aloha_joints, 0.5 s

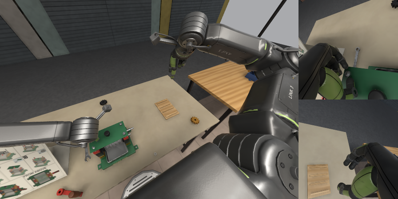R joints 118 71 -92 125 -106 102 -97, 415 -336 1155, 1 1 -100, 82 -57 0, 38, tips 15 21 124, 23 74 125, 6 73 125, -10 40 66, -21 39 59. L joints 100 25 -113 128 -118 98 -38, 387 110 955, 0 -1 -100, -80 -60 1, 11, tips 18 -28 106, 17 -66 108, 6 -43 74, -10 -41 65, -21 -39 60. Torso joints 453. Base. Head -28 47. Camera 94 -39 1422, 60 -32 -73, -47 -88 0
[1.746, 0.431, -1.973, 2.241, -2.059, 1.712, -0.657, 0.11, 0.018, -0.028, 0.106, 0.017, -0.066, 0.108, 0.006, -0.043, 0.074, -0.010, -0.041, 0.065, -0.021, -0.039, 0.060, 2.064, 1.243, -1.599, 2.188, -1.850, 1.788, -1.699, 0.40, 0.015, 0.021, 0.124, 0.023, 0.074, 0.125, 0.006, 0.073, 0.125, -0.010, 0.040, 0.066, -0.021, 0.039, 0.059, 0.453, 0.000, 0.000, 0.000, -0.488, 0.820]

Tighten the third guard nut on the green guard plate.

[1.792, 0.219, -2.025, 1.782, -1.347, 1.777, 0.121, 0.12, 0.018, -0.028, 0.106, 0.017, -0.066, 0.108, 0.006, -0.043, 0.074, -0.010, -0.041, 0.065, -0.021, -0.039, 0.060, 2.065, 1.239, -1.599, 2.188, -1.849, 1.790, -1.695, 0.39, 0.015, 0.021, 0.124, 0.023, 0.074, 0.125, 0.006, 0.074, 0.125, -0.010, 0.040, 0.066, -0.021, 0.040, 0.059, 0.453, 0.000, 0.000, 0.000, -0.488, 0.820]
